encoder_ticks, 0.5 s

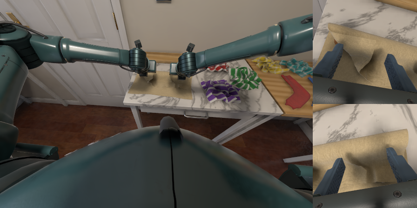R joints 108 19 -125 101 -129 58 -78, 575 -70 931, 70 0 -72, 1 -100 1, 70. L joints 95 32 -108 104 -137 65 -90, 578 103 934, 70 -2 -71, 0 -100 3, 70. Torso joints 372. Base. Head 6 54. Camera 101 7 1290, 58 6 -81, 10 -100 0
3276,2263,629,3202,575,2706,1160,70,3126,2407,820,3234,491,2788,1026,70,372,0,0,2048,2112,2668

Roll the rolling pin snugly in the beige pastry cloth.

3250,2251,628,3135,562,2671,1141,74,3110,2384,818,3167,476,2753,1009,74,372,0,0,2048,2112,2667
